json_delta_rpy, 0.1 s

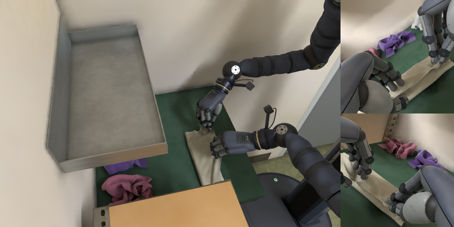R 415 -224 59, 16 40 -90, 92 26 28, 0, tips 15 44 124, 23 48 125, 7 45 124, -13 47 122, -28 49 109. L 415 -130 58, 30 -25 -92, -89 28 -37, 16, tips 15 -31 124, 21 -62 125, 4 -62 125, -13 -61 121, -27 -63 110. Camera 713 286 818, -18 -62 -76, -96 28 -1

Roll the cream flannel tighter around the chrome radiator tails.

{"left": {"position": {"x": 1.0, "y": 4.7, "z": -0.3}, "rotation": {"roll": 0.6, "pitch": -0.8, "yaw": -0.4}, "grip": 0.15}}
